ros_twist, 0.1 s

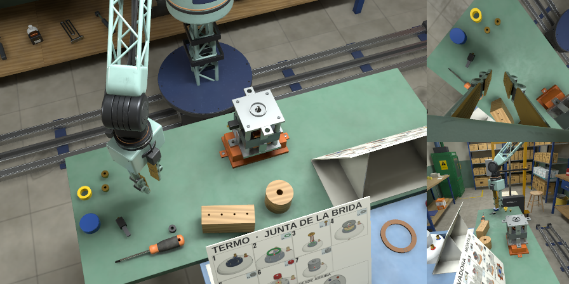R 894 -401 133, -2 1 -100, -61 79 2, 38. Base. Camera 1534 -377 1286, -52 14 -85, 30 95 -3

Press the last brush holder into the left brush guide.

twist: {linear: {x: 0.071, y: -0.196, z: -0.113}, angular: {x: 0.03, y: 0.05, z: -0.67}}
gripper: {position: 0.038}
cmd_vel: {linear: {x: 0.000, y: 0.000}, angular: {z: 0.00}}
